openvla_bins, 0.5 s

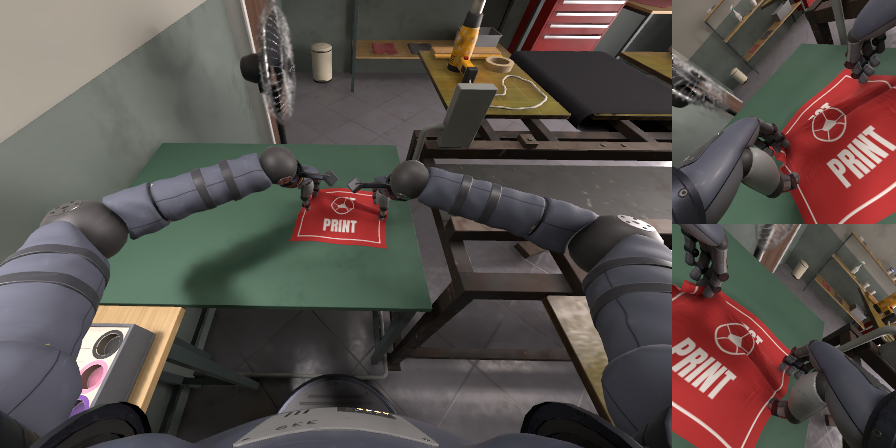R 120 -45 690, 0 62 79, -5 -79 62, 44, tips 15 17 124, 21 76 126, 4 76 125, -12 77 122, -27 78 109. L -71 -69 697, 0 62 78, -26 76 -60, 40, tips 15 -19 125, 21 -74 126, 4 -75 125, -12 -75 122, -28 -77 110. Base. Head 0 52. Camera 556, 0 -62 -79

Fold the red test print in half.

128 137 138 128 129 129 116 128 128 128 128 128 128 128 128 128 128 128 128 128 128 128 128 128 128 128 128 128 106 128 128 128 128 128 128 128 128 128 128 128 128 128 128 128 128 128 128 128 128
